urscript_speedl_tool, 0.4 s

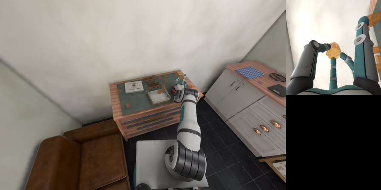R 438 726 832, 29 -34 90, -93 13 35, 36, tips 0 -25 146, 95 -31 143, 16 22 146, -16 22 146, -89 -29 144. Base. Camera 899, 0 77 64, 100 0 0

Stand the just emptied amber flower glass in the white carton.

speedl(in_tool([-0.042, 0.001, 0.005, -0.05, 0.53, 0.37]), a=5)
rq_move(221)
set_thumb([0.000, 0.000, 0.000])
set_index([0.000, 0.000, 0.000])
set_middle([0.000, 0.000, 0.000])
set_ring([0.000, 0.000, 0.000])
set_little([0.003, 0.003, 0.003])
set_base([0.000, 0.000, 0.000])
